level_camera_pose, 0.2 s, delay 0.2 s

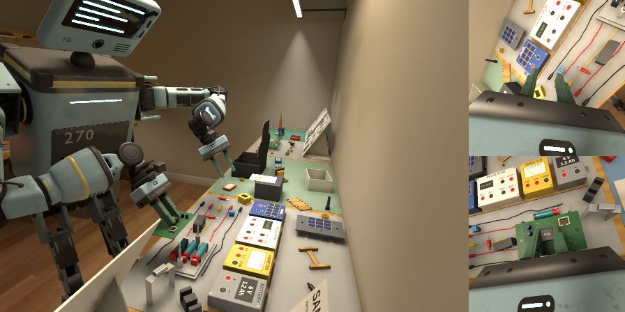R -153 385 661, 62 76 -19, -29 0 -96, 23. L -10 333 916, 52 79 -32, -85 51 -12, 35. Base. Camera 505, 1 29 96, 100 -5 0
R462596415562576481471500404023 L498583479552579468415551488035 B500500500

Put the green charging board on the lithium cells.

R467597414562576481471500404000 L497583479
